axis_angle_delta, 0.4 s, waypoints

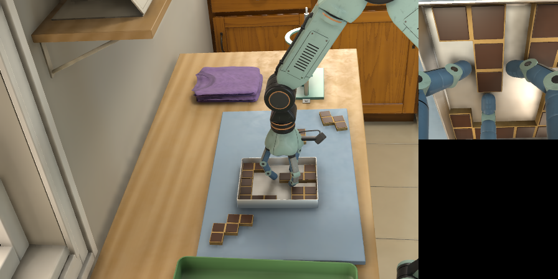R 421 42 894, -2 1 -100, 39 92 0, 44, tips 0 -30 147, 26 16 147, -26 15 147. Base. Camera 201 1163 1868, 28 -76 -59, -96 -27 -12

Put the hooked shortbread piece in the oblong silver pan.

position: 0.1 -0.2 1.8; rotation: 0.00 -0.05 -1.00 7.1; gripper: 6.1; thumb: 0.0 -0.9 0.0; index: 0.7 0.4 0.0; middle: -0.8 0.4 0.0
base: 0.0 0.0 0.0
